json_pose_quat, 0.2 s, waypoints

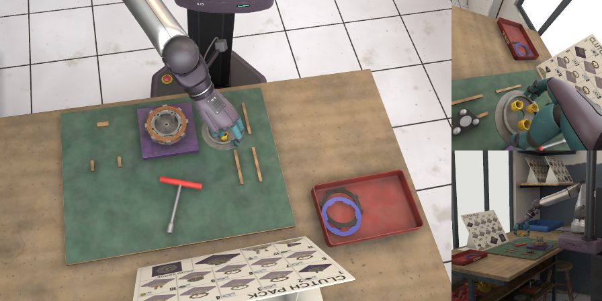R 529 30 954, 0 0 -100, 65 76 0, 74, tips 15 2 125, 24 91 125, 6 90 125, -10 42 56, -22 42 51. Base. Camera 1056 -9 1949, -42 4 -90, 0 100 4
{"arm": {"position": [0.529, 0.030, 0.954], "rotation": [0.002, 0.346, 0.938, -0.001], "gripper": 0.074, "thumb": [0.015, 0.002, 0.125], "index": [0.024, 0.091, 0.125], "middle": [0.006, 0.090, 0.125], "ring": [-0.010, 0.042, 0.056], "little": [-0.022, 0.042, 0.051]}, "base": [0.000, 0.000, 0.000]}

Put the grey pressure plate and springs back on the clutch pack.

{"arm": {"position": [0.510, -0.028, 0.954], "rotation": [0.000, 0.346, 0.938, -0.001], "gripper": 0.059, "thumb": [0.016, 0.021, 0.125], "index": [0.023, 0.080, 0.126], "middle": [0.006, 0.082, 0.124]}}
